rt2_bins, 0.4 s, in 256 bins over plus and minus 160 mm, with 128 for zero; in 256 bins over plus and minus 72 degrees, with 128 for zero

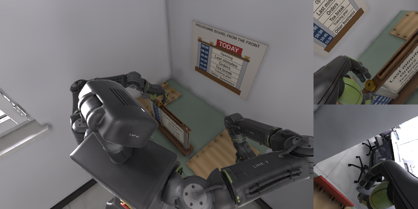R 334 -330 139, -38 5 -92, -32 -95 8, 13, tips 15 33 124, 24 61 125, 6 60 125, -10 40 66, -21 39 60. L 426 155 255, 0 1 -100, -80 59 1, 29, tips 15 -25 124, 24 -69 125, 6 -69 125, -10 -40 66, -22 -39 59. Base. Camera -80 -245 939, 52 44 -73, 53 -84 -12

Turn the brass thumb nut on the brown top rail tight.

0 128 128 128 128 128 128 221 128 128 128 128 128 128 128 128 128 128 128 128 128 128 128 127 127 126 128 128 211 201 128 125 128 128 131 128 128 131 128 128 128 128 128 128 128 128 128 128
